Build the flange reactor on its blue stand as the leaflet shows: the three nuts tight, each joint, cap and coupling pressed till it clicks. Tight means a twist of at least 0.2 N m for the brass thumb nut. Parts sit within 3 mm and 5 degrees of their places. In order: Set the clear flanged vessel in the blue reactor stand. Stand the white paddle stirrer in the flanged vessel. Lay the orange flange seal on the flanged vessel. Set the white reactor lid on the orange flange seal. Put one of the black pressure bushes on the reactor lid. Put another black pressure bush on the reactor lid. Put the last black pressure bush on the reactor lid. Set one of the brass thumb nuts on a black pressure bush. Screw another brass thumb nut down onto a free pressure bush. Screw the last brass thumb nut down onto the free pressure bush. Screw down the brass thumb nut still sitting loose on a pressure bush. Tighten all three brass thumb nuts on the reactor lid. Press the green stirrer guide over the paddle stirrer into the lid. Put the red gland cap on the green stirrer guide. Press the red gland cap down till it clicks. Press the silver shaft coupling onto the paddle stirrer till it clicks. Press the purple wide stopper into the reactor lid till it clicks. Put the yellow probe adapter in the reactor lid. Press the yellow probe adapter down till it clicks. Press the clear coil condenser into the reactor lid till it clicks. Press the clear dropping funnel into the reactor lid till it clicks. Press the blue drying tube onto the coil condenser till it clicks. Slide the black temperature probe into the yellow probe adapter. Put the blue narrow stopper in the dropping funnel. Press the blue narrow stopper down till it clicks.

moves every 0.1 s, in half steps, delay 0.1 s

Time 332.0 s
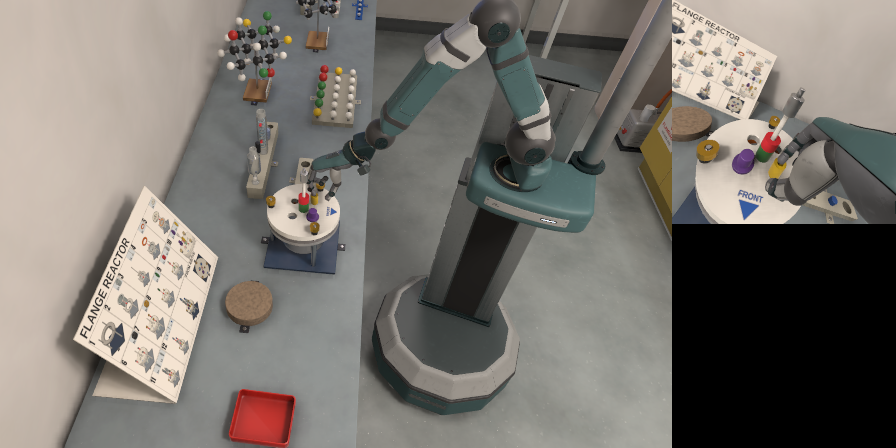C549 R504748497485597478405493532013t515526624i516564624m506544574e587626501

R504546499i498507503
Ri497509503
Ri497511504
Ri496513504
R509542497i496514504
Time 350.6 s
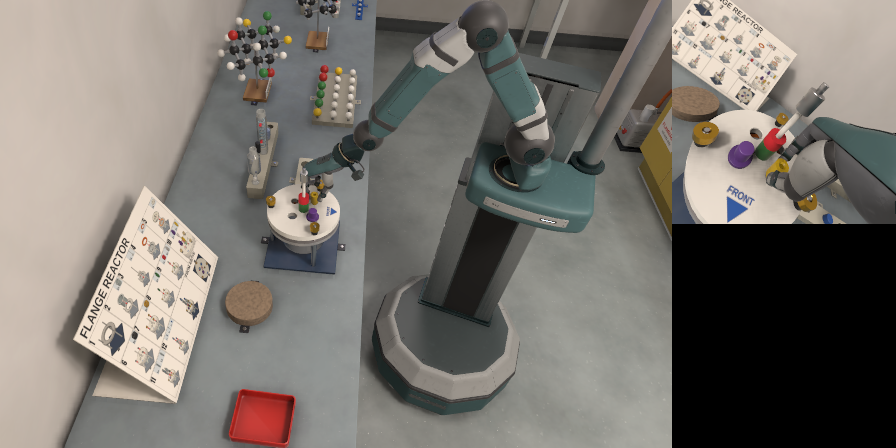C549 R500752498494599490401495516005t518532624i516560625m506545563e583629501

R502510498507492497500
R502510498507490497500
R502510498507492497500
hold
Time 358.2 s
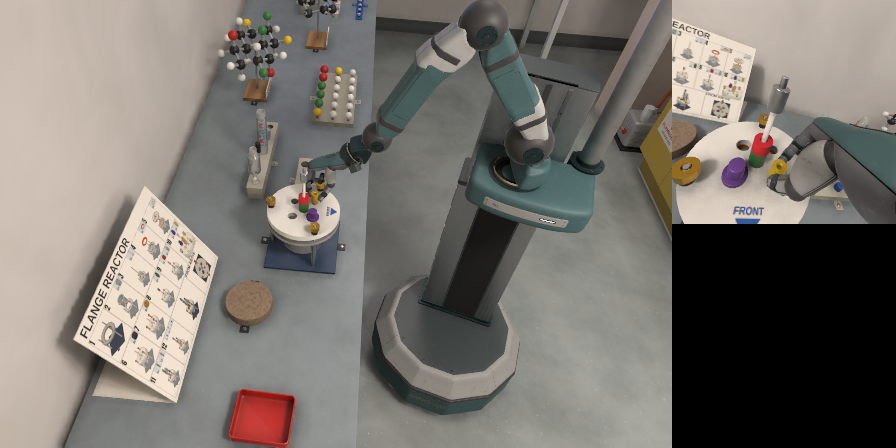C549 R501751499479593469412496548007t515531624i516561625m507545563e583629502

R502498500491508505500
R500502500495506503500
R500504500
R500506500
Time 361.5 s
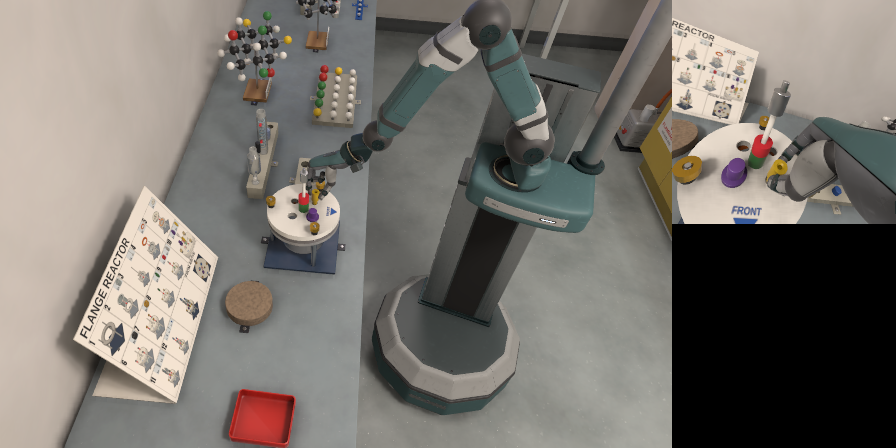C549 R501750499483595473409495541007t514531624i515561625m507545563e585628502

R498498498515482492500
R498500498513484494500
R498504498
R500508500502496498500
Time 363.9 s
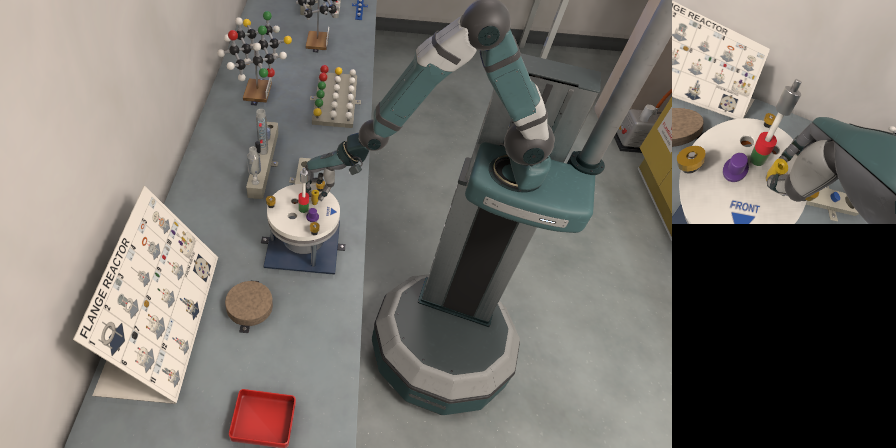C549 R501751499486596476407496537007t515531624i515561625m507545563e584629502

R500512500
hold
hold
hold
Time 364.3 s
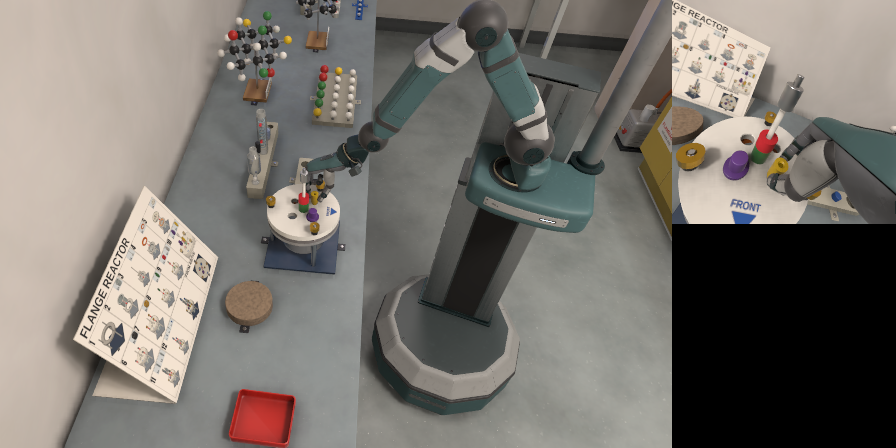C549 R501752499486596476407496537007t516532624i515561625m507545563e583629502

R502498500t500513496
R500492500
R500488500
R500486500
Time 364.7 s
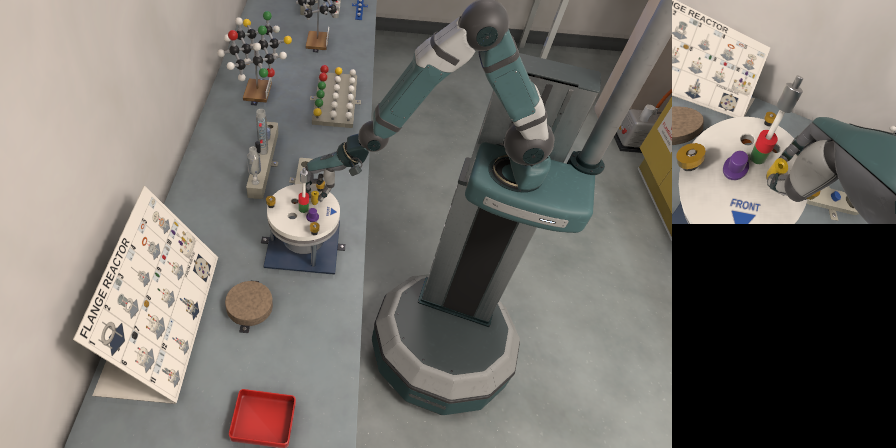C549 R501751499486596476407496537007t515532624i515561626m507545563e584629502

R500488498504494499500
R500496498511488496500
R498500498515482496500
R499500496515482496500
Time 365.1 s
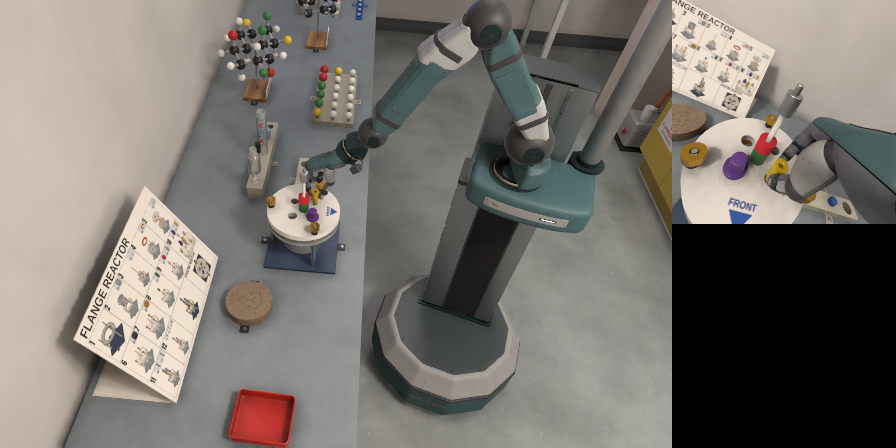C549 R501750499490598481405496530007t515532624i515561626m507545563e585628502

R499498496513484496500
R498498498511486496500
R498504498507490497500
R500508498
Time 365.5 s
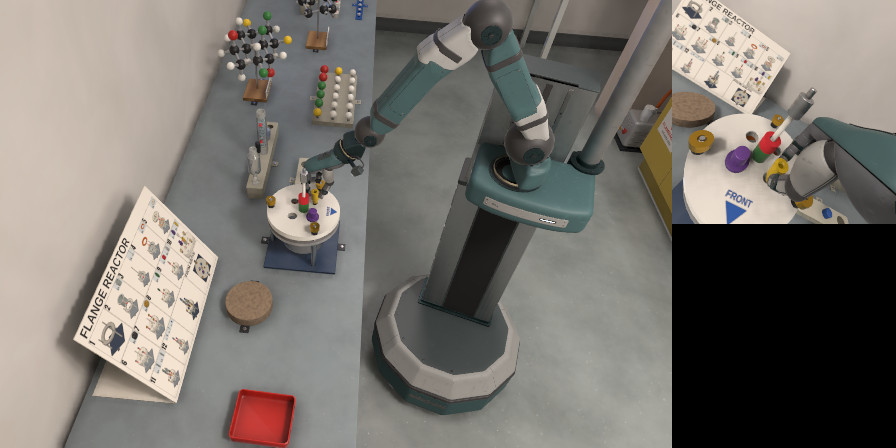C549 R501750499494599488402496520007t515532624i515561626m507545563e585628501

R500510500
R500512500500500500500
R500514500
R502514500
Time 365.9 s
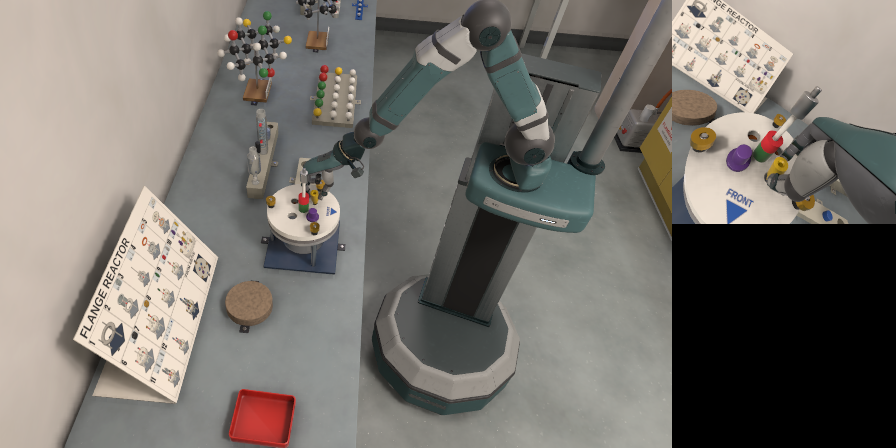C549 R501751498493599488402496519006t516532624i515561625m507545563e584628501

R502512502
R502510502
hold
hold
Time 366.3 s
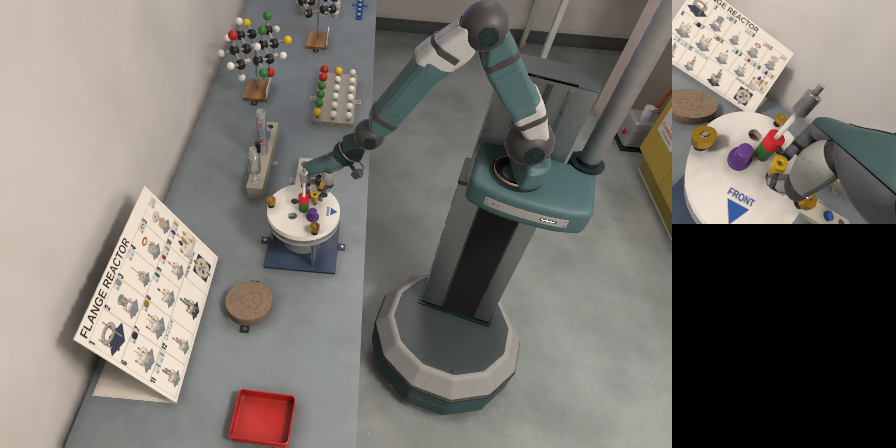C549 R501751498493599488402496519006t516532624i515561625m507545563e583629501

R502502502
R502498502
R502494502
R500490500498502500500
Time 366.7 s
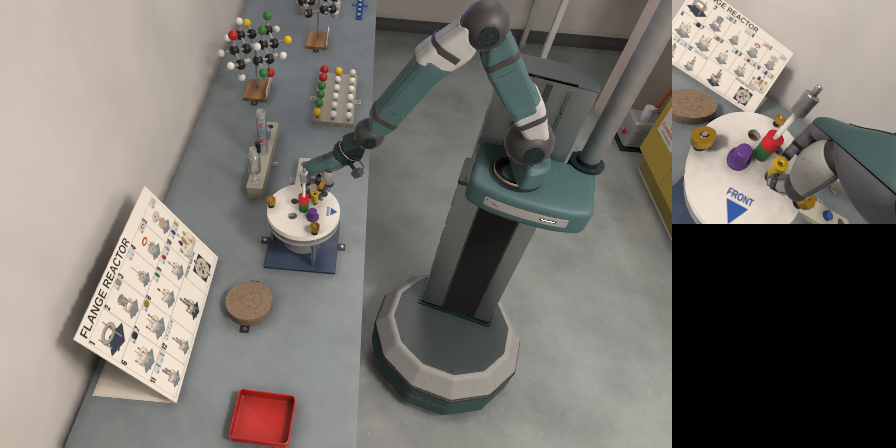C549 R501751499494599488402496519007t516532624i515561626m507545563e584628501

R500492500493508503500t499513496i503485495
R502496502489514504500
R503500505487518506500
R501500504485520506500
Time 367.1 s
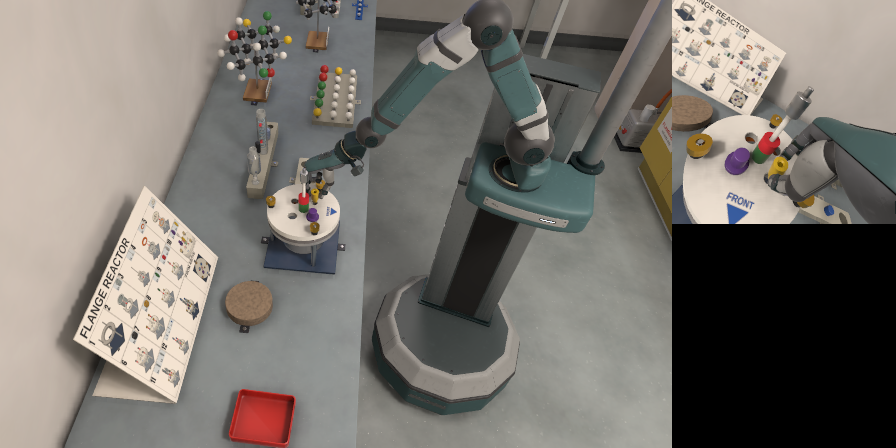C549 R501750499490598482404495528006t514532624i516561626m507545563e585628502

R502502502483520506500
R502502502483520506500
R501502504485518504500t502513497
R501500504487516504500
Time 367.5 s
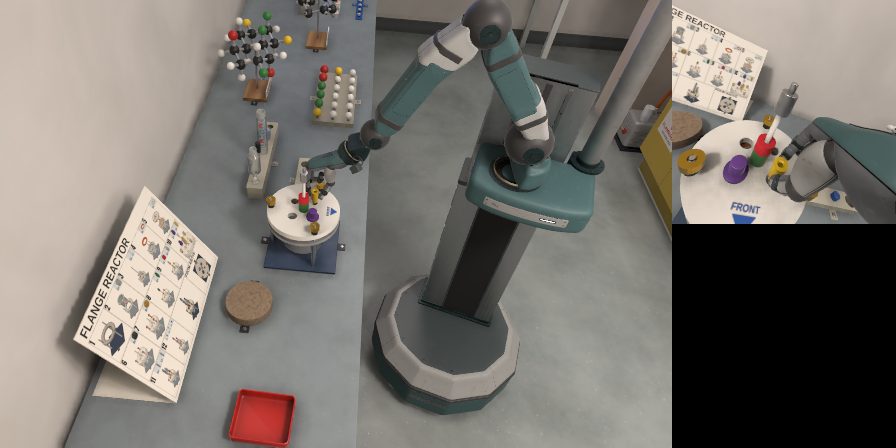C549 R501750499484595474409496540006t513532624i517561626m507545563e585628502

R502504502491510503500
R502508500t503514496
R500510500
R500510500
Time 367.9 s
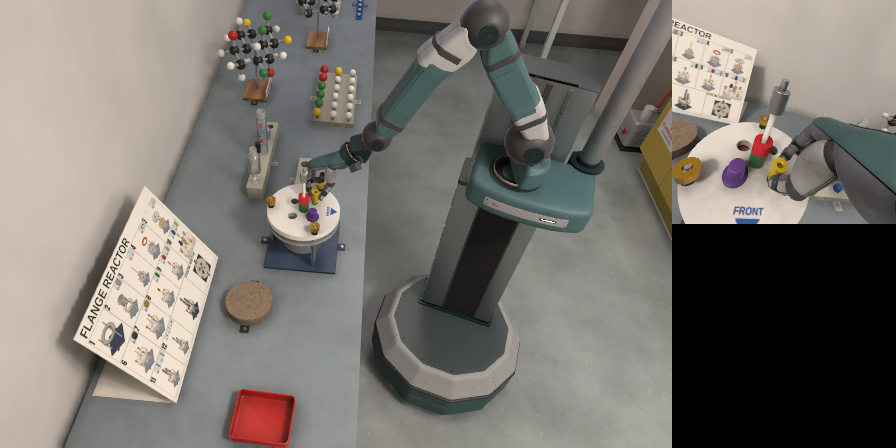C549 R501751499481593470411496546007t514531624i517561626m507545563e584629502

R500508500
R500508500
hold
hold
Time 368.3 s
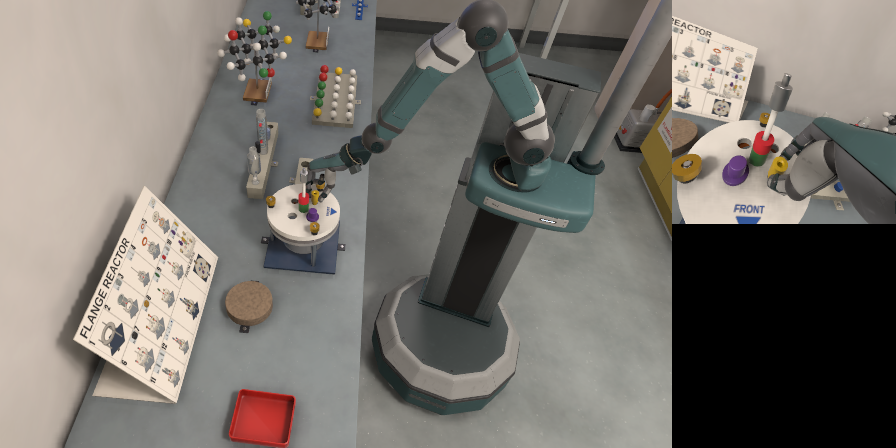C549 R501752499481593470411496546007t515531624i517561626m507545563e583629502

R500504500
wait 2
R500498500
R500492500
R500488500t503514495i501486495
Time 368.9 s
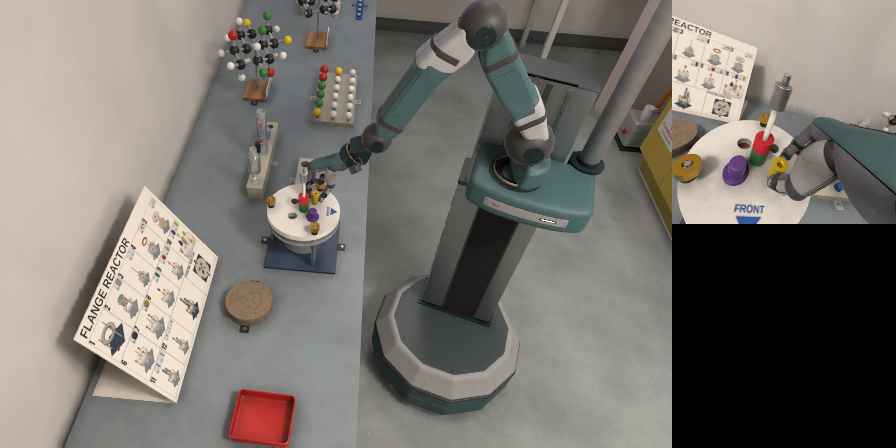C549 R501751499481593470411496546007t515531624i517561626m507545563e583629502

R500488500
R500492500496504501500
R502498502491510505500
R502500502491512507500
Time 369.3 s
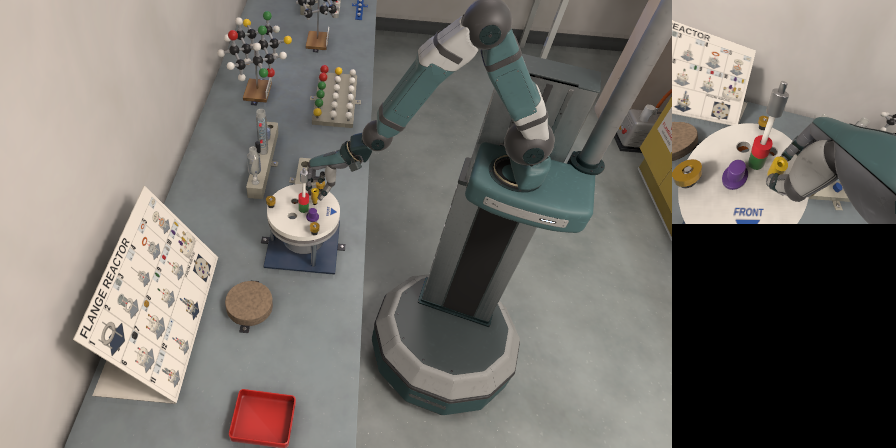C549 R501750499479592468413497549007t517531624i515561625m507545563e585628502

R502502502491510505500
R502506500
R500508500498502502500t500514496
R500508500
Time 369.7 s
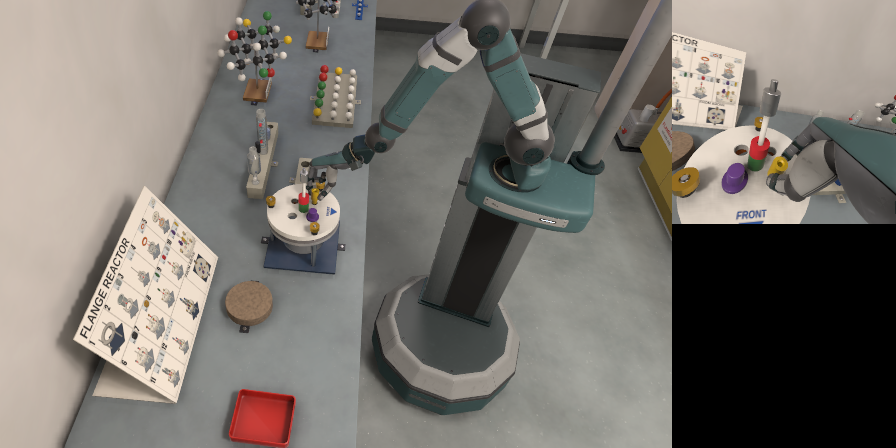C549 R501751499475590465415497553007t517531624i515561625m507545563e583629502

R500508500
R500508500
R500508500
R500508500
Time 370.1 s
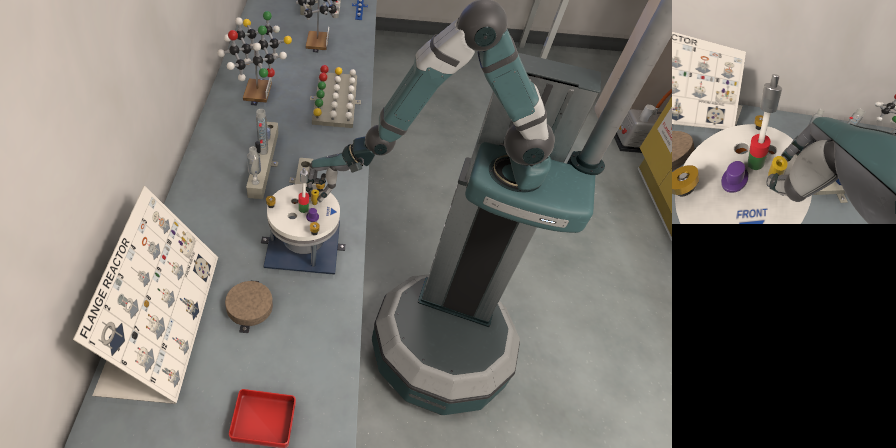C549 R501752499474590465415496553007t516531624i515561625m507545563e582629502

hold
hold
R500502498
R500498498500498498500
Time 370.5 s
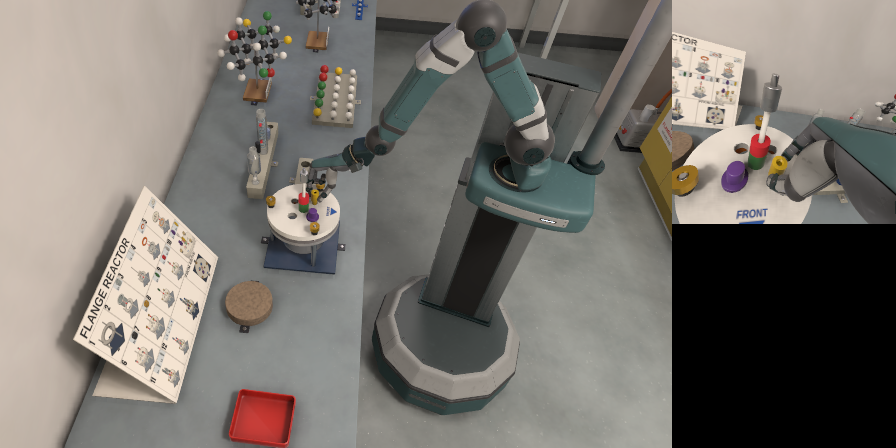C549 R501752499474590465415496553007t516531624i515561625m507545563e582629502

R500498498505494497500
R498498500511488496500
R498500498513486494500
R498500498513484492500
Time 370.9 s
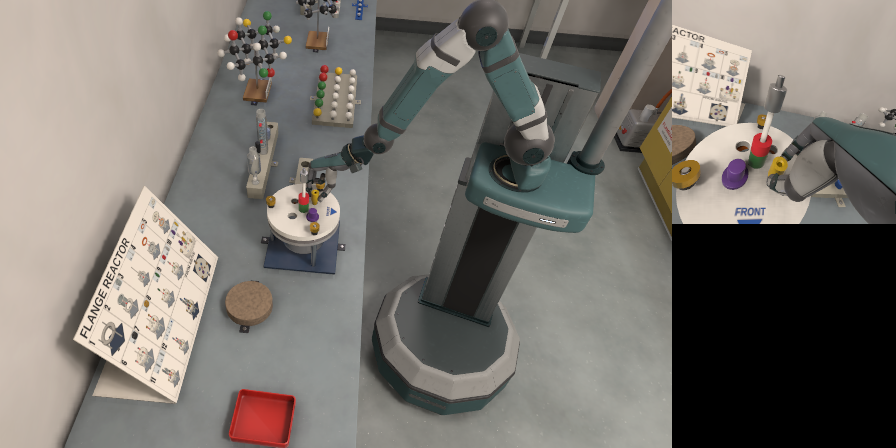C549 R501751499479593469412496547007t516531624i515561625m507545563e583629502

R498498498513484492500
R498500498511486494500
R498502498507492497500
R500506500
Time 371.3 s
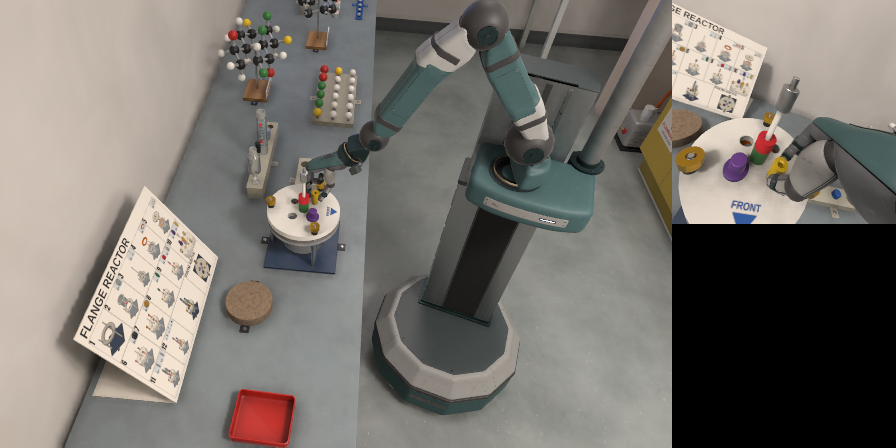C549 R501751499486596475408496538007t516531624i515561625m507545563e583629502

R500510500
R500512500500500500500t499514496
R500512500
R500512500
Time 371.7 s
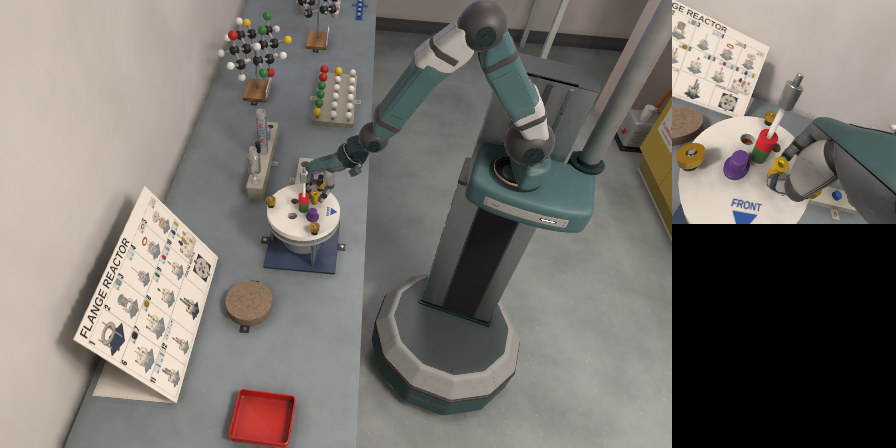C549 R501753499486596475407496538007t515531624i515561625m507545563e582630502

R502508500
hold
hold
R500500500
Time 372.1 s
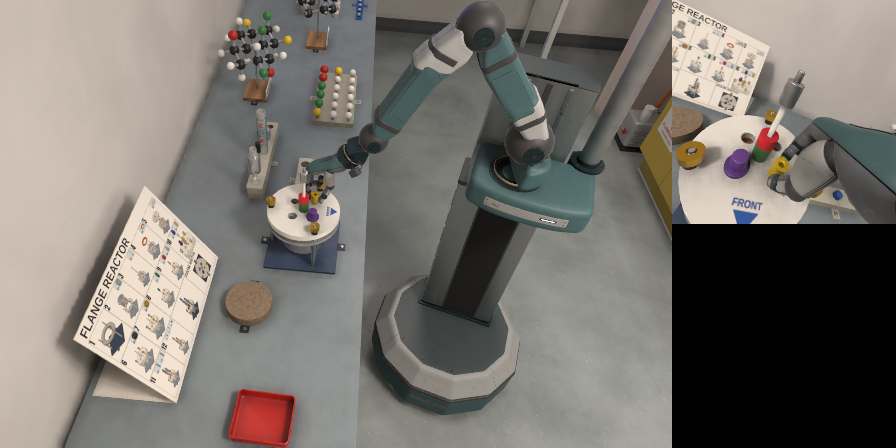C549 R501753499486596475407496538007t515531624i515561625m507545563e582630502

R500494500
hold
hold
R502500500
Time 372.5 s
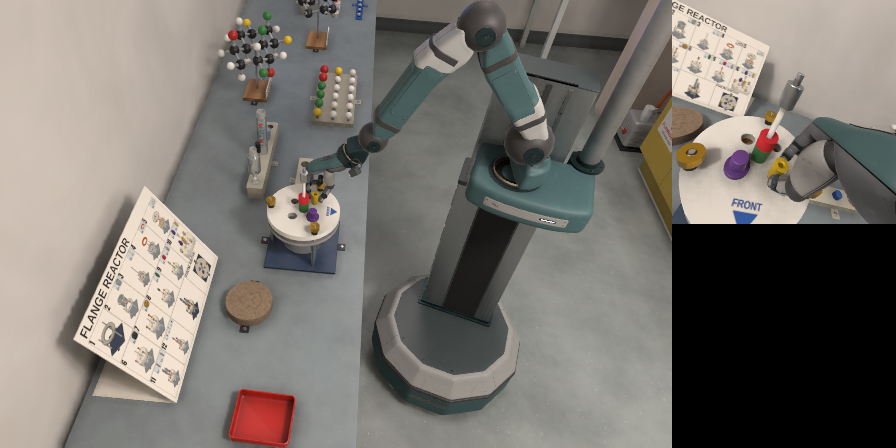C549 R501753499486596475407496538007t514531624i515561625m507545563e583629502

R500502500500498500500
R500502500504494499500
R500502498509490497500
R500504498507490497500
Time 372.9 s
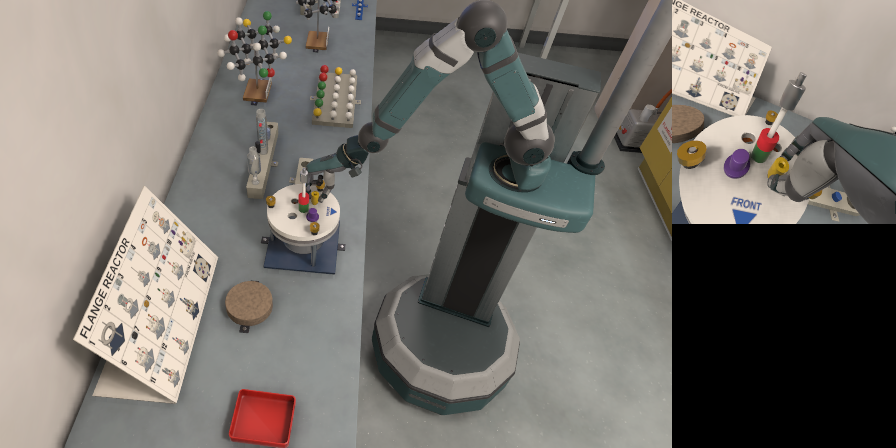C549 R501753499487596477407496535007t514531624i515561625m507545563e582629502

R500504500502496498500
R502504500496506501500
R502504502491512503500
R502504502489514504500
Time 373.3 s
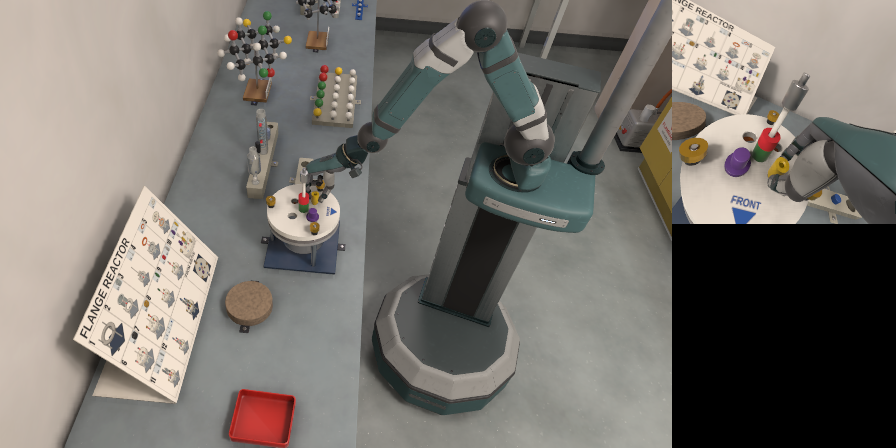C549 R501753499487596476407496536007t514531624i515561625m507545563e582629502

R502506502489514504500
R502506502491510503500
hold
R500504500504496499500t502514496
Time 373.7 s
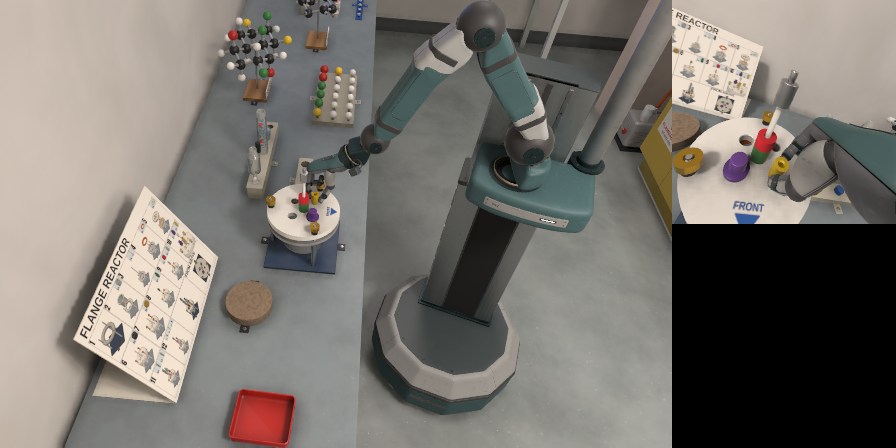C549 R501753499483594472410496543007t514531624i515561625m507545563e582630502

R500504498509488495500
R498504498513486494500
R498504498511486496500
R500504498509490497500
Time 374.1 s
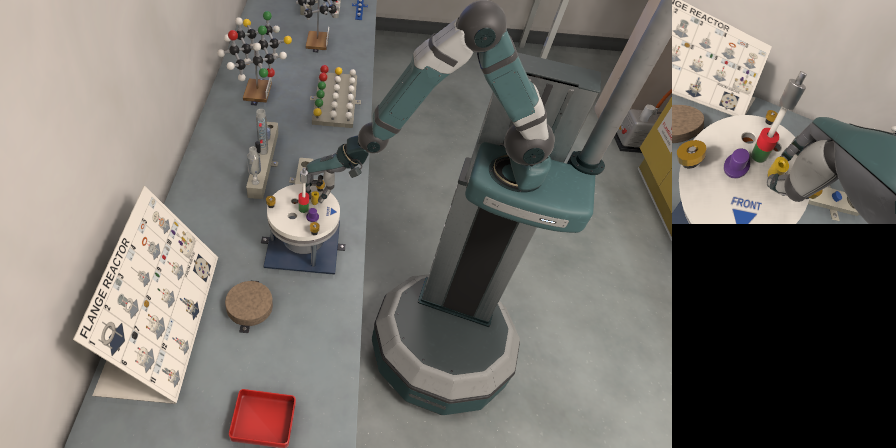C549 R501753499488597478406496534007t516531624i515561625m507545563e582630502

R500506500502496498500
R500506500496506501500
R502506500490512502500
R502506502487514504500
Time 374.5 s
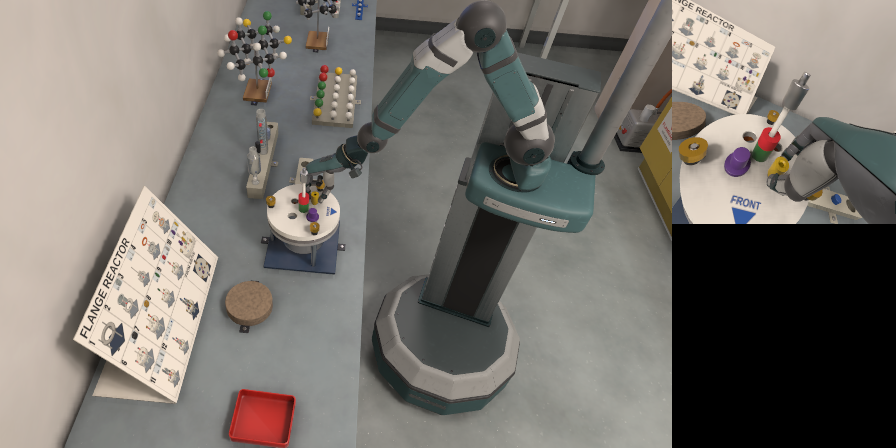C549 R501753499486596476407496536007t515531624i515561625m507545563e582630502

R504508503489514504500
hold
hold
R500506500503496496500
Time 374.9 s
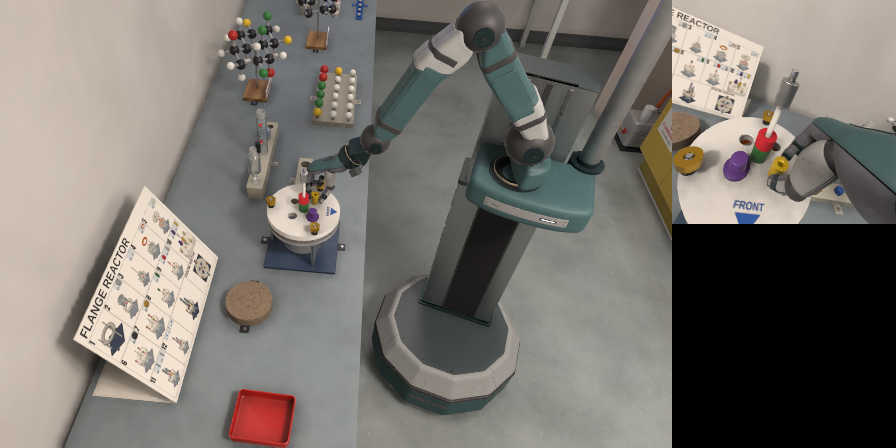C549 R501753499483595473409496542007t515531624i515561625m507545563e582630502

R498506498509490495500
R498506498511486496500
R498506498511486496500
R500506498509490495500
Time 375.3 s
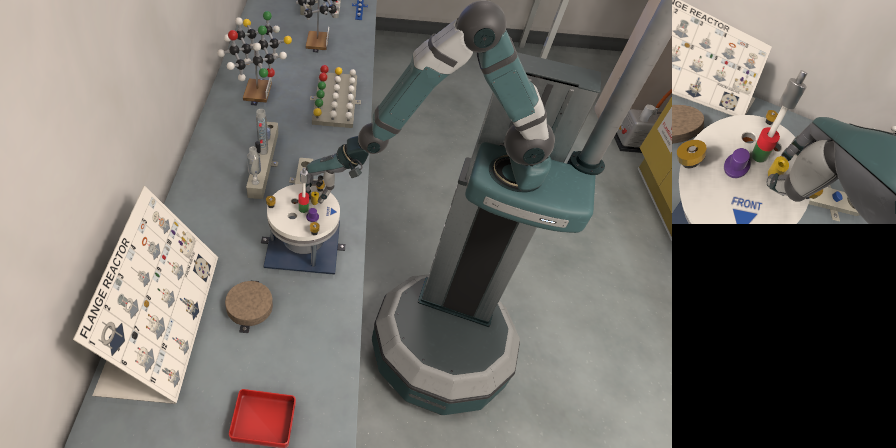C549 R501753499487597478406496534007t516531624i515561625m507545563e582630502

R500508500502496498500
R502508500496506501500
R502508500490512502500
R502508502487514504500
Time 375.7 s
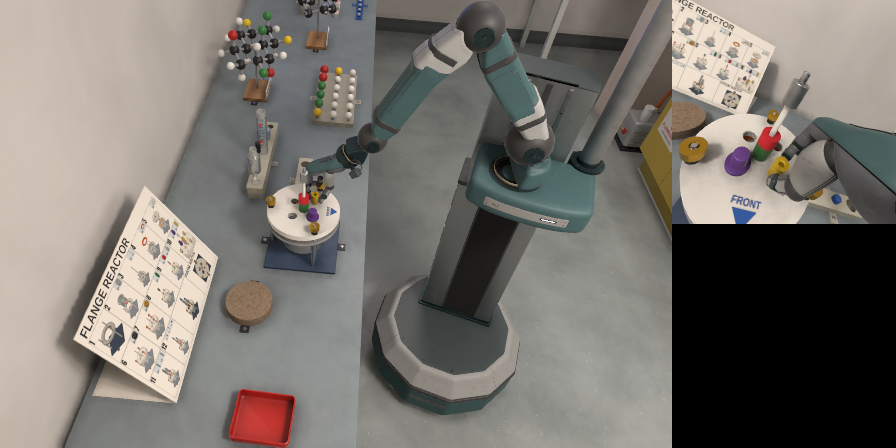C549 R501753499486596476407496536007t516531624i515561625m507545563e582630502

R502508502489514504500
R502508502
Rt499514496
R500508500503496496500
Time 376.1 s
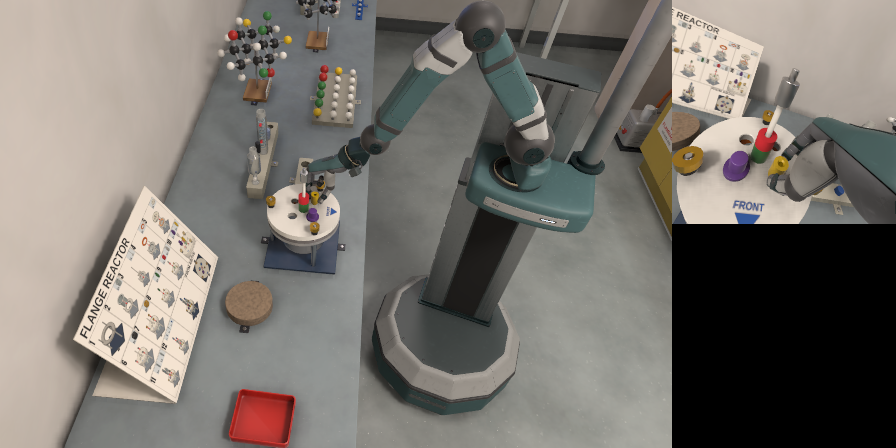C549 R501753499483595473409496542007t516531624i515561625m507545563e582630502

R500508498507490495500
R500508498507492497500
hold
hold
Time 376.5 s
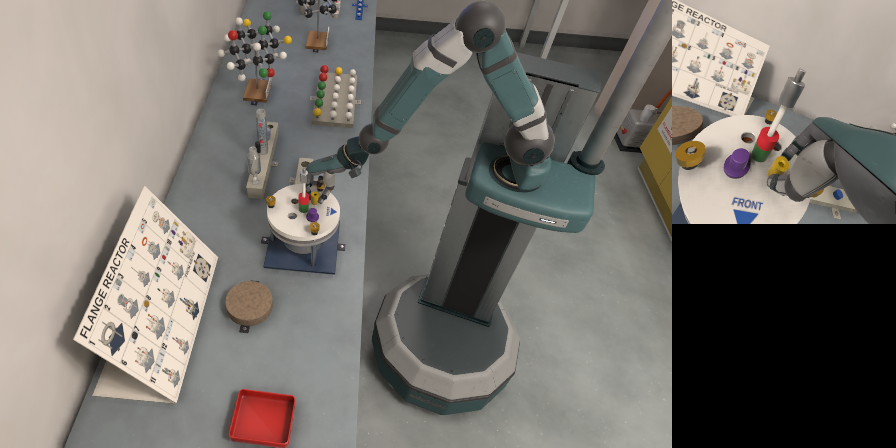C549 R501754499485596475408496538007t515531624i515561625m507545563e582630502

R500506500t501527489i505474488m500500502
Rt505543477i509459475
Rt507550468i511453465m500500501
R500504498
Ri511452464m500500499
R498502500t507547470
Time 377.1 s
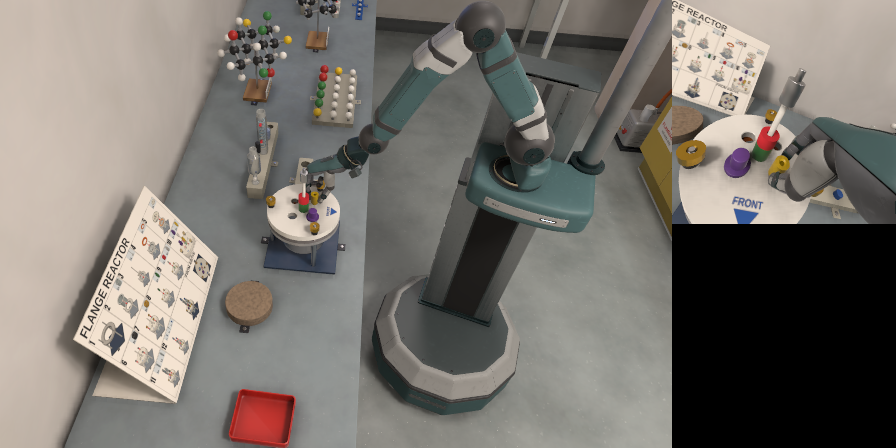C549 R501754499486596475407496538004t515535623i516562625m507545564e582630502

Ri512449463
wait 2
R498506500
R498510500
R498514498
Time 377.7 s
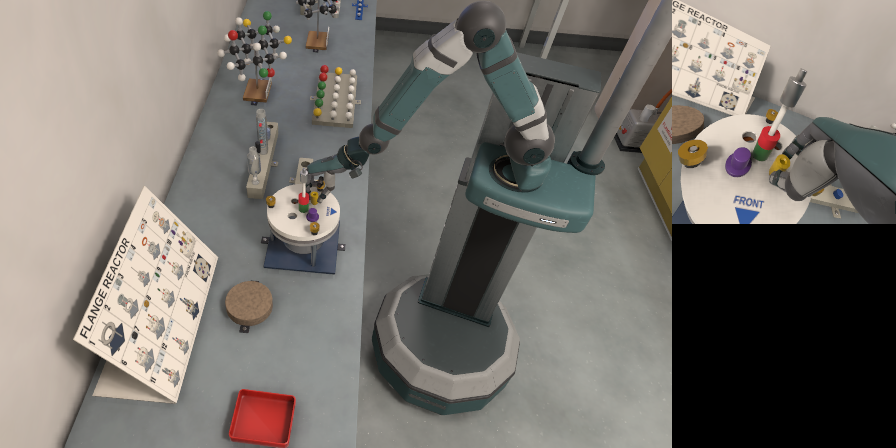C549 R501754498486596475407496538003t515536623i515563625m507545563e582630502

R498516498
Rt507544471
R498516500
R498516500500500498500t508545470i512449464
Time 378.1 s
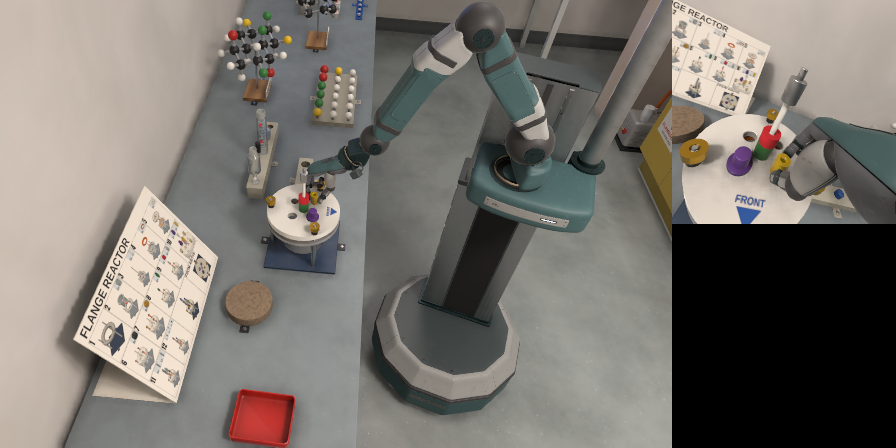C549 R501754498485596475407496538003t515537622i515564625m507545563e581630502

hold
R498512500t505535481i509457477
R498502502t501513495i502484495
R497494504t500499500i500501500
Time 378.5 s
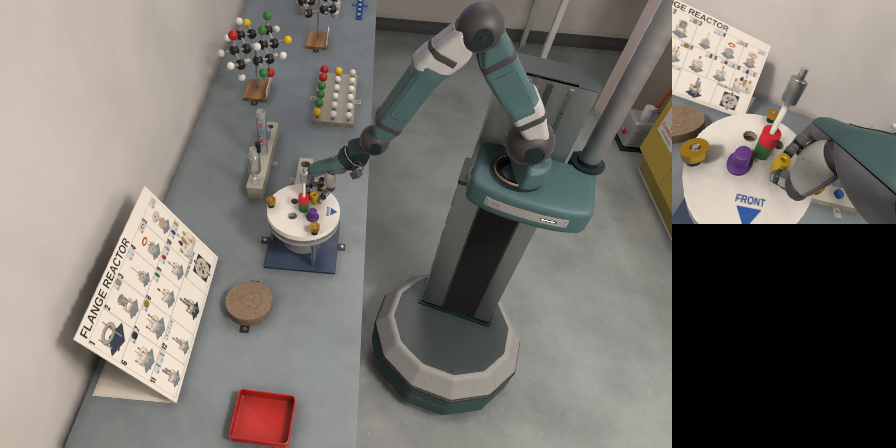C549 R501754498486596475407496538004t515536622i515564625m507545563e582630502

R497494504t500497500i500503500
Rt500497499i500505500
hold
Ri500501500
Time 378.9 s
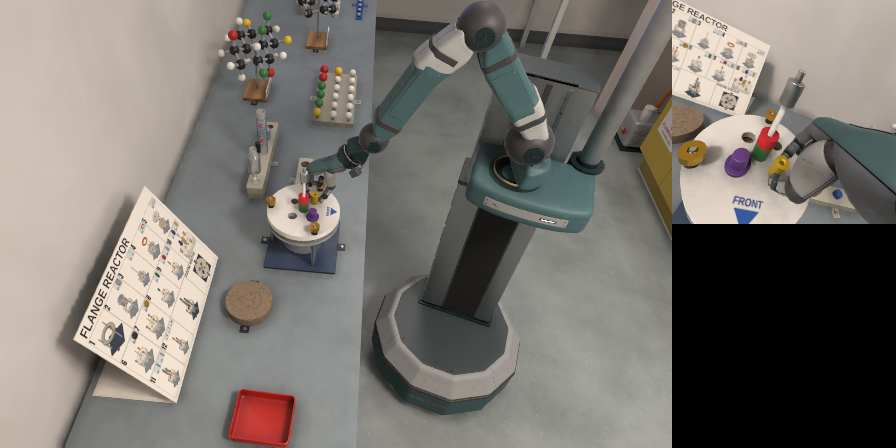C549 R501753499486596475407496538011t515531622i515569625m507545563e582630502

R500500498i500498500
hold
R500494500
R498484502
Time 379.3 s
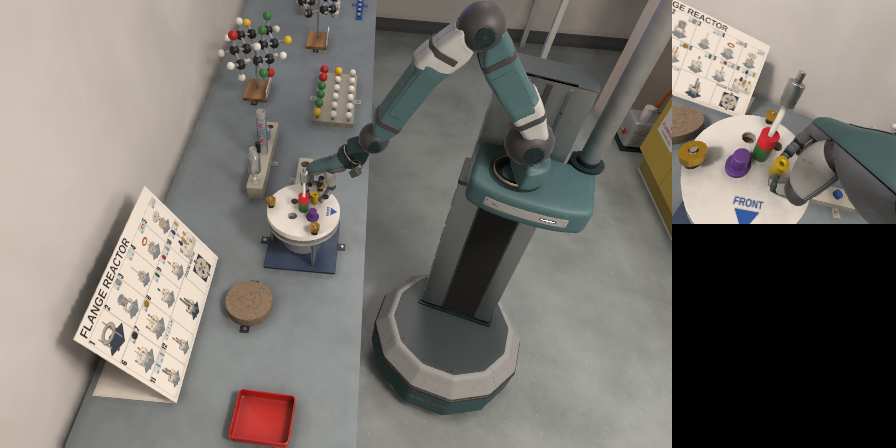C549 R501753499486596475407496538010t515531622i515567625m507545563e583629502

R498480500504496499500
R498480500508490499500
R498486498512484498500
R498488498515480496500
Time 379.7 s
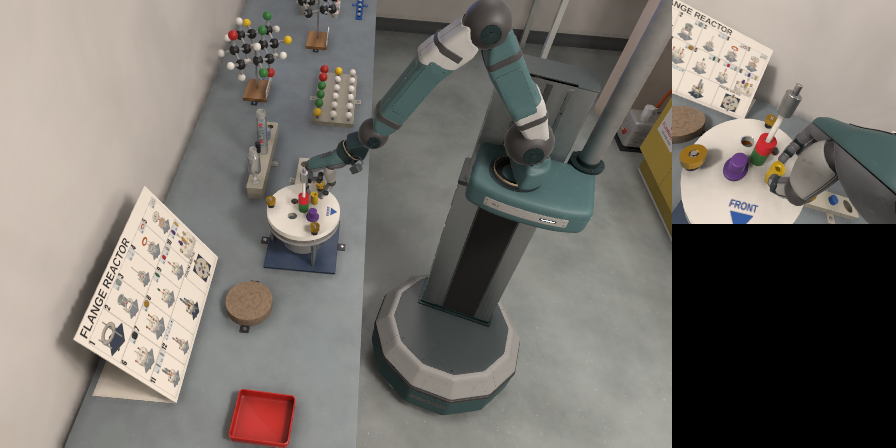C549 R501749499488597480405495532010t515531622i515567625m507545563e585628502

R499488496517478494500
R499486496517478496500
R499488496515480496500t500497501m500500502
R499490496513484496500t500495502i500501500m500499506
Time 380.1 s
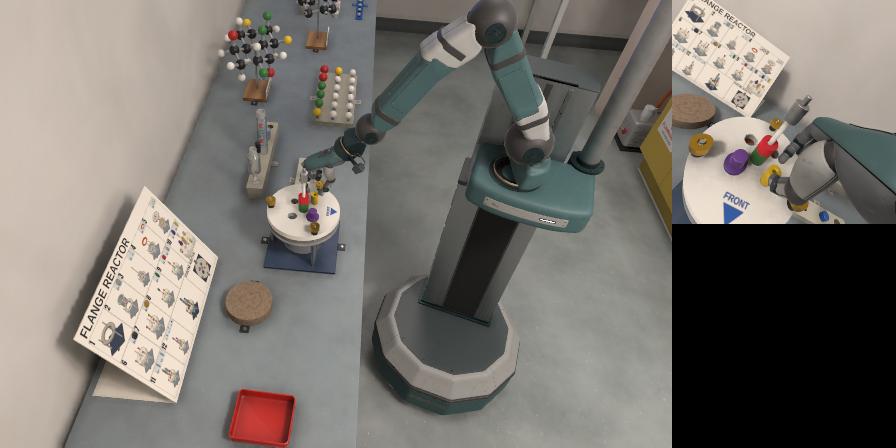C549 R501747498494599490401495516010t515531622i515567625m507545563e587626501

hold
R500498500502496500500
R500500500t500498501m499500502
R500500500500500500500m499500502
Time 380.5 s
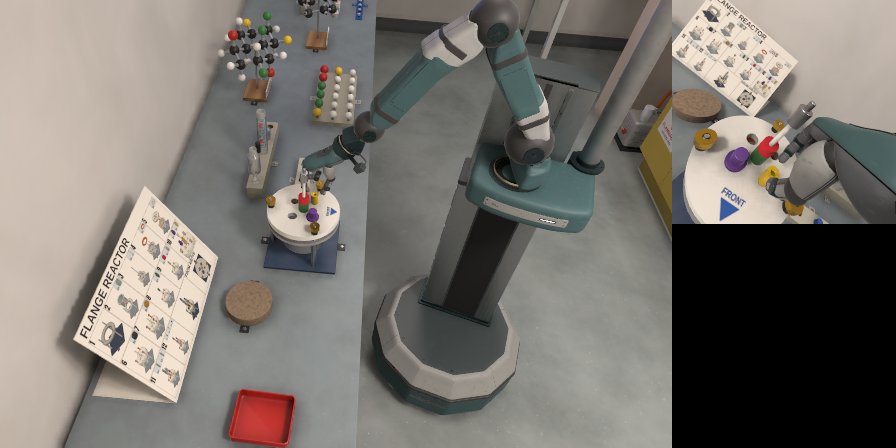C549 R501746498495600493401496512015t515526624i515568625m507543569e588626501

Rt500504500i500496500m499500505
hold
Rt500505500
Rt500504500i500496500
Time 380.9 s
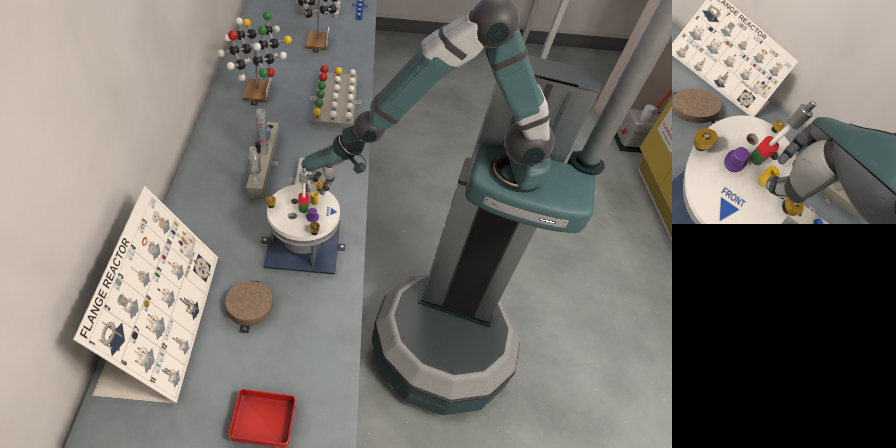C549 R501746498495600493401496512010t515529624i515565625m506543574e588626501

Rt500503500i500496500
Rt500503500i500496500
Rt500504500i500496500
Ri500496500
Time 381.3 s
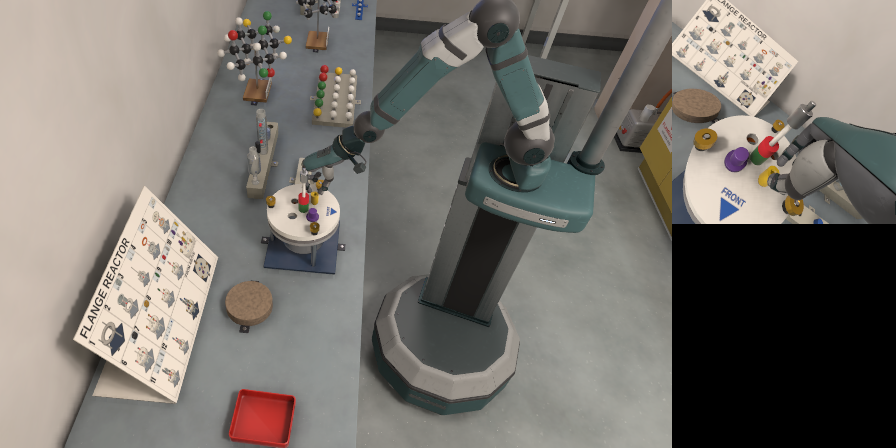C549 R501746498495600493401496512004t515533624i515561625m506543574e588626501

Rt500504500i500496500
Rt500504500i501495500
Rt500504500i501495500
Rt500504500i501495500
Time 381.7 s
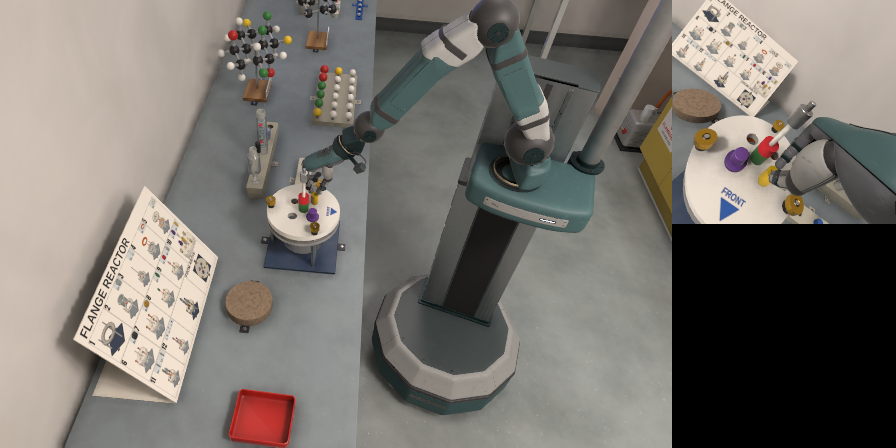C549 R501746498495600493401496512000t515538624i516555626m506543574e588626501

Rt500504500i500495500
Rt500504500
Rt500503499i500496499
Rt501510496i502489496m500500498
